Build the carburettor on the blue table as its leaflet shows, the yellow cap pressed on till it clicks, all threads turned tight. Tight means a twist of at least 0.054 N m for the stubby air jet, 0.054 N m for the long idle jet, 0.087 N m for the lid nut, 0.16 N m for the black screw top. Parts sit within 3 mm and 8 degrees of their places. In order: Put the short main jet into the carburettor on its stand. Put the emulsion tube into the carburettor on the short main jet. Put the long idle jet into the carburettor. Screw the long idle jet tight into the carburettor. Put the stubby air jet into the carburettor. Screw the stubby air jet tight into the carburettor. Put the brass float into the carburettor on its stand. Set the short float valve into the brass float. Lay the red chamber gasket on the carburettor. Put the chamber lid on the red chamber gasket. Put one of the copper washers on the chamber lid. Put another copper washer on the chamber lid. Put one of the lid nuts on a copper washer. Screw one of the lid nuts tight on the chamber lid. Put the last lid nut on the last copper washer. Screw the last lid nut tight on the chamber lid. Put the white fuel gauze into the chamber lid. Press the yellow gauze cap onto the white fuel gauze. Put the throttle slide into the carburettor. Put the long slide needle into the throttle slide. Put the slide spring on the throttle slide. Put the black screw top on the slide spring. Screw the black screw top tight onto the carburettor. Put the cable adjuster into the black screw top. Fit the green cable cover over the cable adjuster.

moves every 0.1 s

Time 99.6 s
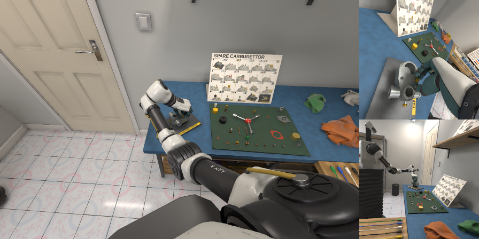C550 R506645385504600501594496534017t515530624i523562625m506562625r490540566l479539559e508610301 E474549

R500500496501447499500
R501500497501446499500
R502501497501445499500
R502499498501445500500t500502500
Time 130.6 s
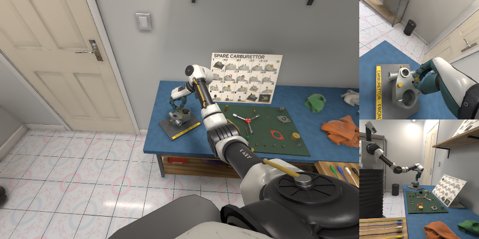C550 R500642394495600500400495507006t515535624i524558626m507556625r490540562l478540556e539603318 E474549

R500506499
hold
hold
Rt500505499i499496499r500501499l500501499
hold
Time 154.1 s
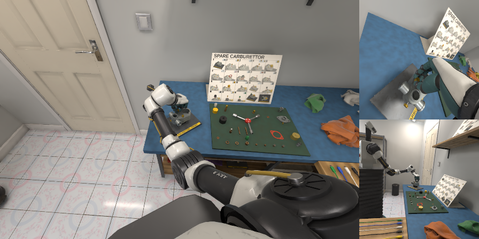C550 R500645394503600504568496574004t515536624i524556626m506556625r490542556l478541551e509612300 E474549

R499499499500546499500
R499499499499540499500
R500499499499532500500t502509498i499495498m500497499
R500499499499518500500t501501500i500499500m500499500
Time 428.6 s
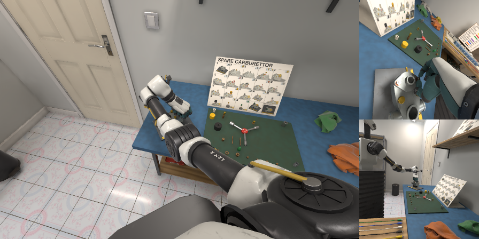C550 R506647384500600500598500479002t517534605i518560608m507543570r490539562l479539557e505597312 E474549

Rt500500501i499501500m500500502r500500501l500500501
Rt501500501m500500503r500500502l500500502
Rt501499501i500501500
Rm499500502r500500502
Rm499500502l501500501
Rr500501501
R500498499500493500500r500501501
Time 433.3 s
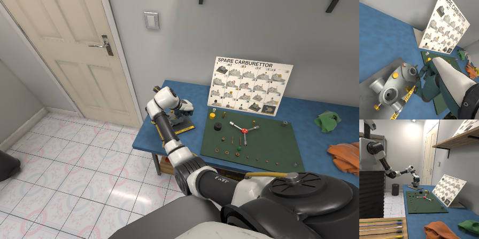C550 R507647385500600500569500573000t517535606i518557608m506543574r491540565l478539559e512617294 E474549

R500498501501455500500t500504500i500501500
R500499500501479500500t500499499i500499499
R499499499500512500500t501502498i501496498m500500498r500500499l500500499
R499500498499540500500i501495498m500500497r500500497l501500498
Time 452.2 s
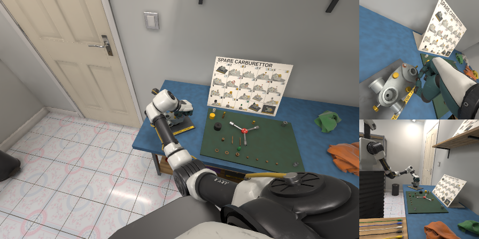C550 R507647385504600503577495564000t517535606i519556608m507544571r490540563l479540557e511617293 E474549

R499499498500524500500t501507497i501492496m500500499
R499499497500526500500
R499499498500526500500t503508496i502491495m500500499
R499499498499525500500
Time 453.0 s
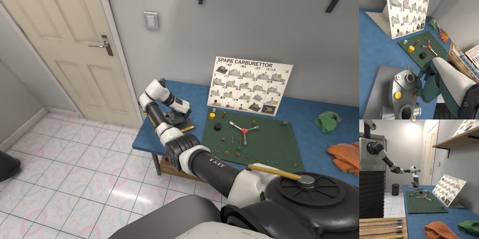C550 R506647384505600500600495499000t516535606i519556608m507544569r490541561l478540556e505602309 E474549

R499499499500520500500t504512494i503488493m500500499r500500499l501500499
R499499499500513500500
Rt503510495i502490495
Rt501503498i501497498l500500501
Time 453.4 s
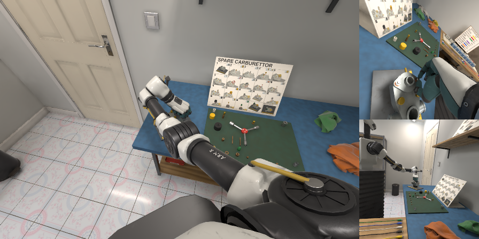C550 R506647384506600499598494479000t516535606i519555608m507544568r490541561l479540555e504595314 E474549

Rt500499500i500501500m500500501r500500501
Rt500496500i499503500
Rt500495500i499505500
Rt500497500
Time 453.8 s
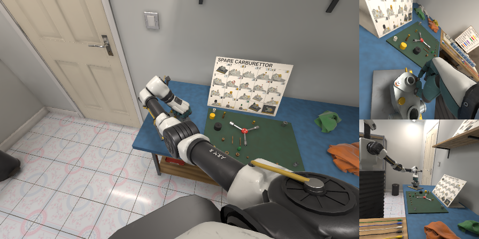C550 R506647384505600499598495479004t516532606i518558608m507544569r490541562l478540556e504595314 E474549

R500498499t501500500i500504500m500500501r500500501l500500501
Rm500500502r500500502l500500502
Rm499500504l501499502
Rt501501500r500500502l501499502
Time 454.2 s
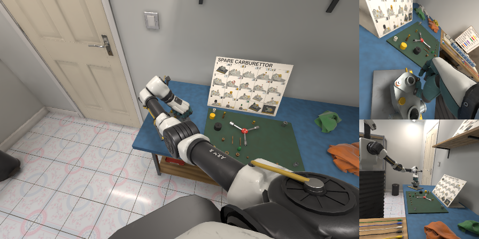C550 R506647384505600499598495479006t516531606i518562608m507544571r490541563l478539558e504595314 E474549

Rr500500502
Rm500500501r500500502l500500501
Rm500500501
Rl500500501
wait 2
R499498499500484500500
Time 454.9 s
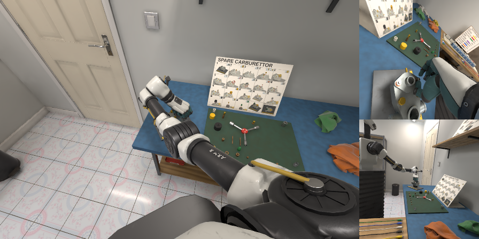C550 R506647384505600499598495479005t517532606i518562608m506543574r490541566l478539560e504595314 E474549

R500498499500466500500
R500499498500453500500
R501498499501448500500
R501498499501449500500
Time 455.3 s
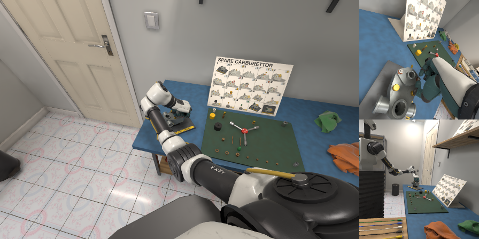C550 R506647384504600501593496536005t517532606i518562608m506543574r490541566l478539560e508611300 E474549

R501498499501455500500
R500499500501471499500
hold
R499499499500498500500
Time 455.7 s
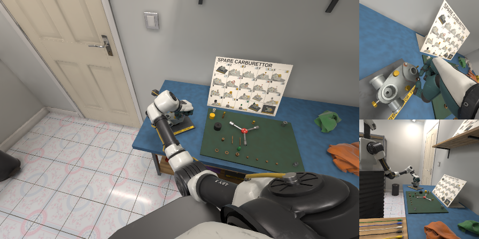C550 R506647385504600504569495572005t517532606i518562608m506543574r490541566l478539560e513619291 E474549

hold
Rt500505500i500495500
hold
Ri500495500
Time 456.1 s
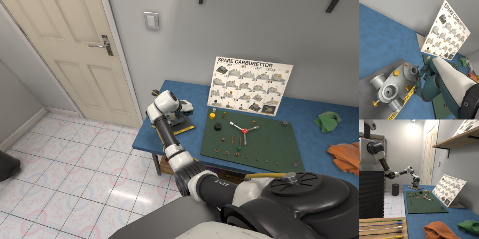C550 R507647385503600503569495572001t517535606i518559608m506543574r490541566l478539560e513619291 E474549

Rt500497500i500495500
Rt501501498i501496498
Rm500500499r500500499l501500499
Rt501504498i501496497m500500498l501501498
Rt500503499r500500498
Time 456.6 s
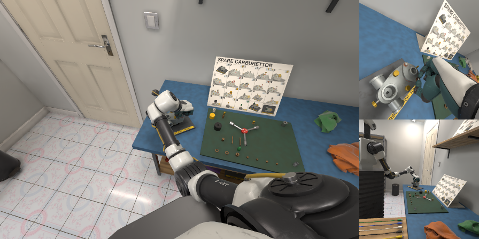C550 R507647385503600503569495572000t518535605i519556608m506543573r490541565l479539559e513619291 E474549

R499498499500504500500t500504499
R499498498500511500500i501495498m500500499l500500499
R499499498500518500500t501505498m500500498r500500499l500500499
R499499498500523500500t501506498i501494497
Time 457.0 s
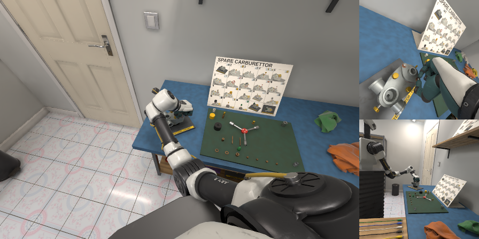C550 R506647385504600503578495562000t517535606i519556608m506544571r490541564l479540557e511617293 E474549

R499499498500525500500i501493497r500500499l500500499
R499499498500526499500t502507497i501492496r500500499
R499499498500526499500t502508496m500500499
R499499498500525500500i501492496r500500499
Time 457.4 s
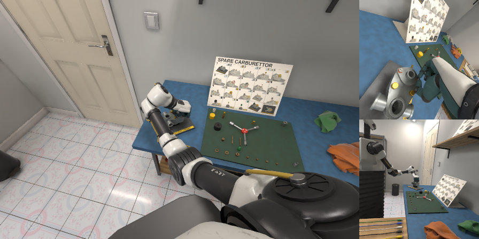C550 R506647384505600502595495530000t517536606i519556608m506544570r490541562l479540556e507610301 E474549

R499499498500525500500t502509496i501491495l500500499
R499499498499526500500
R499500499499525500500t503510495i502490494m500500499r500501499
R499500499500523500500
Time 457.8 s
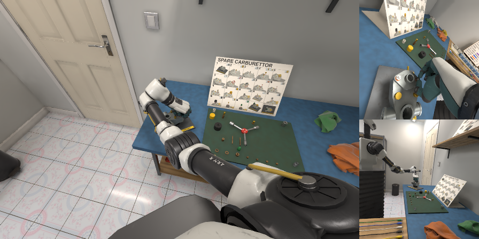C550 R506647384505600500600495495000t516535606i518556608m506544569r490541562l478540556e505600310 E474549

R499500499500518500500t504512494i502489494
hold
R499500500500503501500t502507497i501493497
Rt500501500i500499500
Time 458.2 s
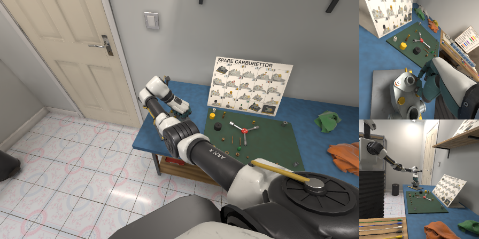C550 R506647384505600499598494479000t515535606i519556608m506544569r490541561l478540556e504594314 E474549

Rt500498500i500502500
Rt500495501i499504500
hold
R500498499t500498500
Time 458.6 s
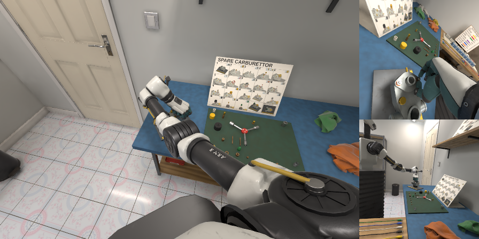C550 R506648384505600499598495479004t515532606i518559608m506544568r490541561l478540556e504594314 E474549

Ri500501500
hold
Rt502500500i500502500m500500502r500500502l500500502
Rt502500500r500499503
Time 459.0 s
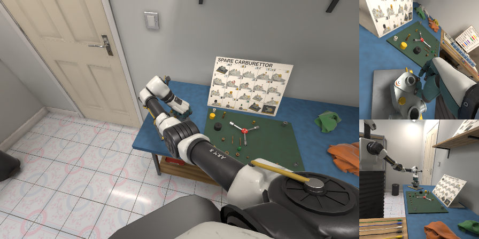C550 R506647384505600499598495479005t516532606i518561608m506543569r490541562l478540556e504595314 E474549

Rm500500502
Rm500500502r500499503l501500502
Rm500500502
Rm500500502
Rm500500502l500500501
R499498498500498500500m500500502
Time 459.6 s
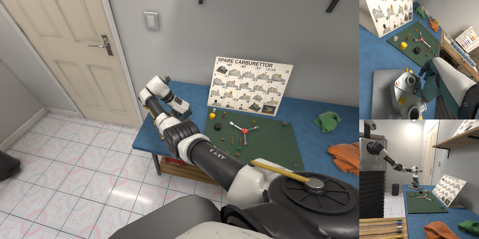C550 R506647384505600499598495479006t517532606i518562608m506543573r490540566l479539559e504595314 E474549

R500498499500486500500
R500498499500471500500
R501498498500460500500
R500497499501455500500
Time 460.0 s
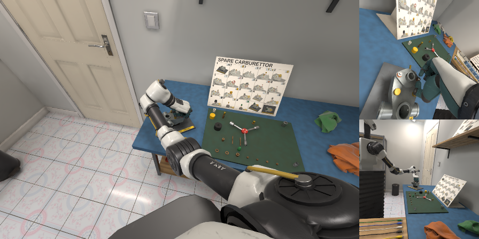C550 R506647384504600500598496521006t517532606i518562608m506543574r490540566l479539559e506606305 E474549

R501497499501456499500
R501498499501460499500
R500499499501474499500
R500499500500489500500
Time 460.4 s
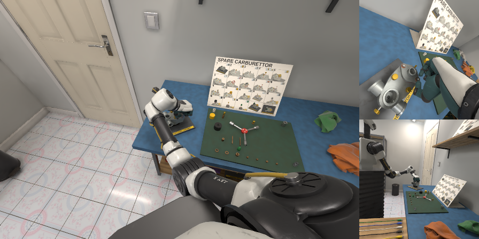C550 R507647385504600503578495562006t517532606i518562608m506543574r490540566l479539559e511617294 E474549

hold
R499499499500500500500
hold
Rt500505500i500495500
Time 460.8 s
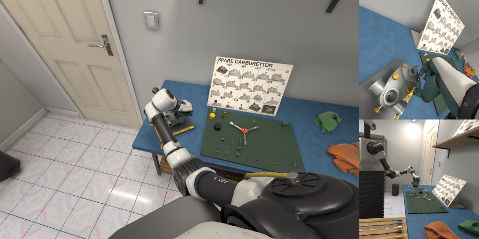C550 R507647385504600503577495563006t517532606i518562608m506543574r490540566l479539559e511617293 E474549

hold
Ri501495500
Rt501499500i501495500
Rt501497500i500499500
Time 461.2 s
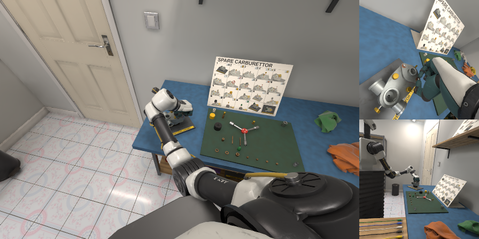C550 R507647385504600503578495563000t517535606i519557609m506543574r490540566l479539559e511617293 E474549

Rt501501498i501496497m500500499r500500499l500500499
hold
Rt500504499i500496498m500500498r500500498l501500498
R499498498500504500500t500504499i500496499
R499498498500512500500i500495498m500500498r500501498
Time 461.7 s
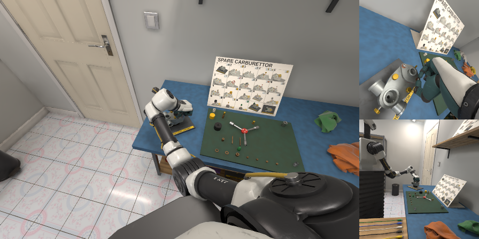C550 R506647385504600503579495561000t518535606i519556608m506543572r490540564l479539558e511617294 E474549

R499499498500520500500t500505498i501494498l500500499
R499499498500525500500i501494497
R499499498500526500500t501506497i501493497m500500499
R499499498500527500500t502507496r500500499l500500499
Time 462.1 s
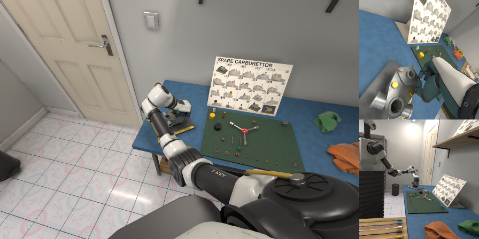C550 R506647385504600502594495534000t517535606i519556608m506543571r490541563l479539557e508611300 E474549

R499499498500527500500i502492496m500500499
R499499498500527500500t502508496i502491495
R499499499500526500500
R499499499500525500500
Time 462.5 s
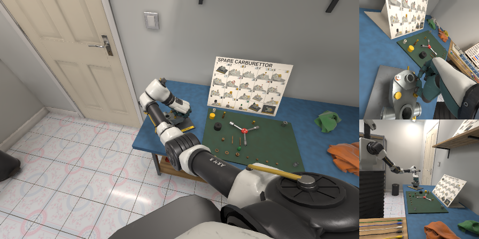C550 R506647384505600500600495497000t516535606i520556608m506543570r490541562l479540556e505601309 E474549

R499499499499519500500t503510495i501489494m500500499r500500499
R499499499499510500500
R499499499500503500500t502506497i501494496
Rt501501500i501499500m500500501r500500501
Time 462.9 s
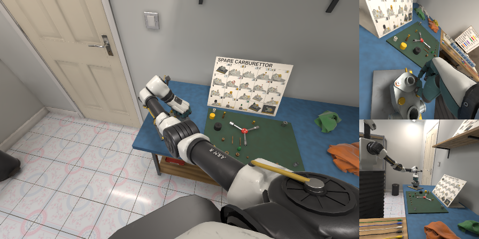C550 R506647384505600499598495479000t515535606i519556608m506543569r490541561l479540556e504594314 E474549

Rt500498500i500502500
Rt500495501i500504500
Rt500495500i500504500
Rt500499500i500504500
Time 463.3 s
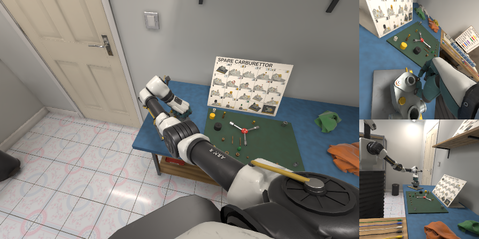C550 R506647384505600499598495479005t515531606i519559608m506543570r491541562l479540556e504594314 E474549

Rt501501500m500500502r500500502l500500502
Ri499502500m500500503
Rt502500500m500500503
Rm500500502r500500502l500500502
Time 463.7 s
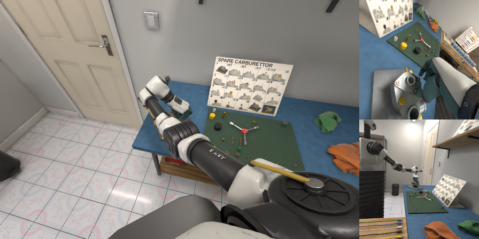C550 R506647384505600499598495479005t517532606i518562608m506543573r491541564l478539558e504595314 E474549

hold
hold
R500498499500484500500
R501498499500467500500
R501499498500456500500
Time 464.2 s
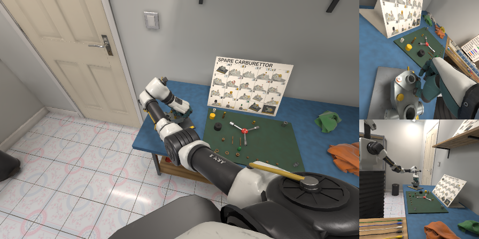C550 R506647384505600499600495501005t517532606i518562608m506543574r491541566l478539559e505602308 E474549

R501498499501452500500
R501499499501453500500
R501499499501458499500
R500498500501475499500
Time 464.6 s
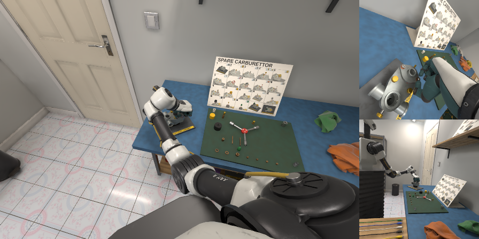C550 R507647385504600503580495560005t517532606i518562608m506543574r491541566l478539559e511617294 E474549

hold
R499499499500498500500
hold
Rt500505500i500495500
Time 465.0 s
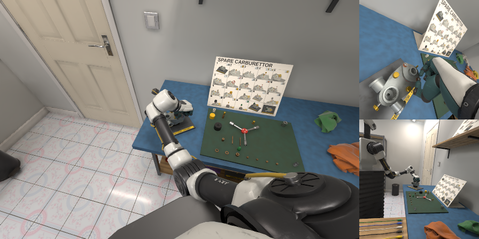C550 R507647385504600503574495567005t517532606i518562608m506543574r491541566l478539559e512618292 E474549

hold
Ri500495500
Rt500497500i501495500
Rt500497500i500499500
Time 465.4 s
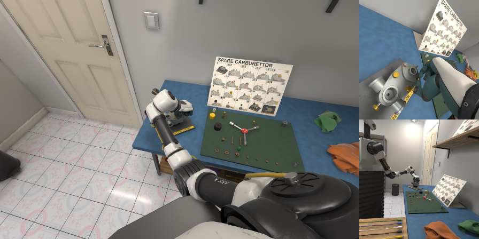C550 R507647385504600503574495567001t517534606i519557609m506543574r491541566l478539559e512618292 E474549

Rt501508495i502490494m500500499r499500499l501500499
Rt503520488i504482486m500500497r499500497l501500497
Rt504526482i506477481
Rm500500497r500500497
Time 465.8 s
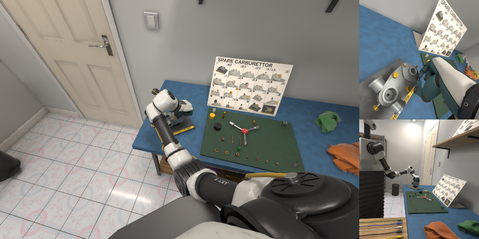C550 R507647385504600503574495567000t518535606i519556608m507543571r490540563l479539557e512618292 E474549

Rt504527481i506475480m500500497r500500497l501500498
R500498499500506500500m500500497l501500498
R500499499500514500500t503523484i505477482m500500497r500500497l500500498
R500499499500522500500t503521485i505478483m500500497r500501497l500500498
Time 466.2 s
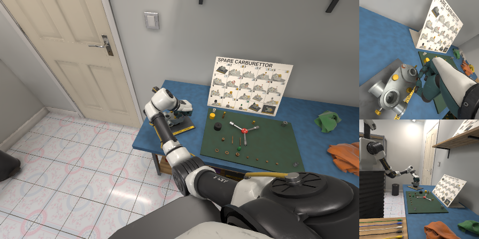C550 R507647385504600503582495557000t516536607i519556608m507543567r490540560l479540554e511617294 E474549

R499499498500526500500t505524482i506477481m500500497l500500498
R499499498500528500500t506526480i506475479m500500497r500501497l500501498
R499499498500529500500m500501498r500501498l500501498
R499499498500529500500m500501498
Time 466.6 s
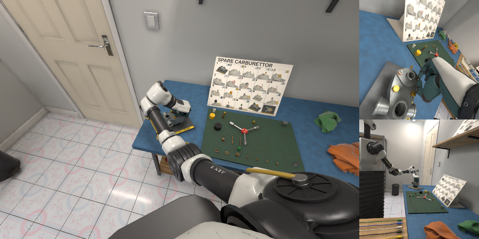C550 R506647385505600501598495521000t515536606i519556608m507544564r490541557l478541552e507609302 E474549

R499499498500529500500r500501499l500501499
R499499497500527500500
R499499497500525500500
R499499497499519500500
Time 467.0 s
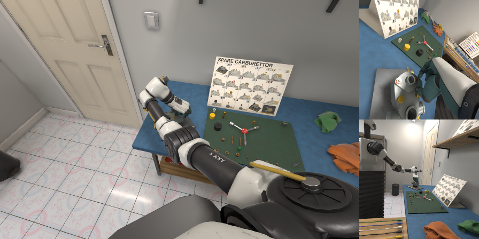C550 R506647384505600500599495484000t514536606i519556608m507544563r490542556l478541551e504598311 E474549

R499499497499510500500
Rt504515491i502486491
Rt501500500i500499500
Rt500498500i500502500
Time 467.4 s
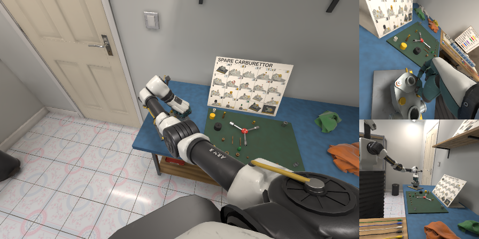C550 R506647384505600498598494479000t515536606i520556609m507544563r490542556l478541551e504594314 E474549

Rt500495500i499505500
Rt500494500i499507500m500499503r500499502l500499501
Rt502496500m500500506r500497503l500499504
R500498500t502499500i499502499m500499507r500499506l500499503
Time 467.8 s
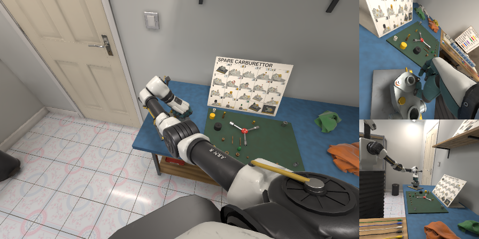C550 R506647384505600498598495479007t516530606i518563609m507544567r490540559l478540553e504594314 E474549

R500498500501500500500t502501500m500500506r500499504l501499506
R500498499m500500505r500500503l501499504
Rm500500504r500500502l501499504
Rr500500502
Rr500500502
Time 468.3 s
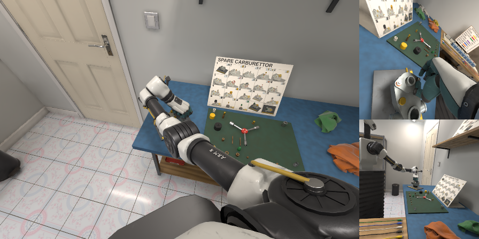C550 R506647384505600499598495479006t517532606i518562608m507543574r490540564l479539559e504595314 E474549

Rr500500502l500500501
Rr500500502
hold
R500498499500498500500
R500498499500485500500
R500498499500470500500
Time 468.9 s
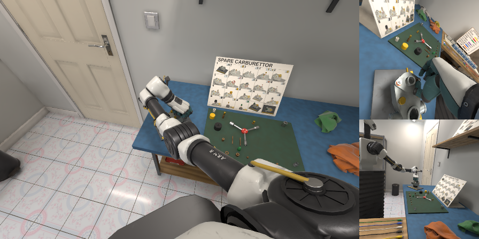C550 R506647384505600499599495486006t517532606i518562608m507543574r490540566l479539560e504597312 E474549

R500498498500459500500
R501498498501455500500
R501498499501453500500
R501498500501453500500
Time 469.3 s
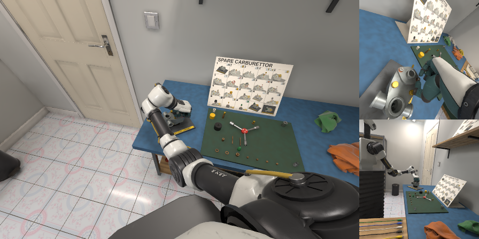C550 R507647385504600502589496545006t517532606i518562608m507543574r490540566l479539560e509614297 E474549

R500498500501452499500
R500499500501453499500
R500498500500456500500
R500498500500462500500
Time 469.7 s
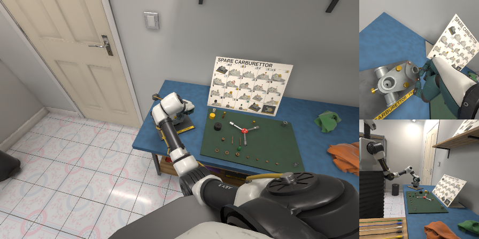C550 R507647385502600504543495590006t517532606i518562608m507543574r490540566l479539560e518623287 E474549

R500498499501477500500
R499499499501491500500
hold
hold
